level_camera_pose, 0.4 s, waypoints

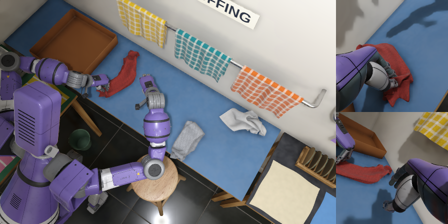R -101 1219 593, -8 96 26, -29 -28 92, 40, tips 15 19 124, 21 74 125, 4 75 125, -12 75 122. L -324 1324 632, 0 100 0, -85 0 -53, 0, tips 16 -39 125, 21 -53 126, 2 -49 125, -12 -47 121. Base. Camera 2126, 1 93 35, 100 -1 0
R475805398492596526471472592040t500500500i500500500m500500500r500500500 L419831408500600500415500447000t500500500i500500500m500500500r500500500 B500500500

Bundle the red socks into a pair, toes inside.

Ri500501500 L424820412495600496421494439000t505461478i497526487m503510494
